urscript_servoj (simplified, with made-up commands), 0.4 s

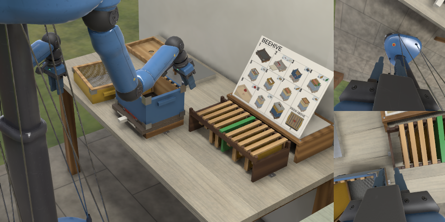R joints -8 17 88 -9 -83 23, 614 -173 240, 37 -10 -92, -26 -96 0, 28. L joints 4 -36 139 0 -102 -4, 216 227 237, 0 1 -100, 0 -100 -1, 32. Torso joints 818. Base. Camera -972 -1356 1381, 65 53 -54, 64 -77 1
right: servoj([-0.1430, 0.2883, 1.5306, -0.1528, -1.4537, 0.4016])
right: rq_move(179)
left: servoj([0.0715, -0.6272, 2.4208, -0.0063, -1.7884, -0.0741])
left: rq_move(169)
set_torso([0.818])
set_base([0.000, 0.000, 0.0000])

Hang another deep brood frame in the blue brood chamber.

right: servoj([0.0669, 0.3303, 1.3585, -0.0766, -1.3317, 0.2108])
left: servoj([0.0706, -0.6265, 2.4204, -0.0067, -1.7892, -0.0733])
set_base([0.000, 0.000, 0.0002])
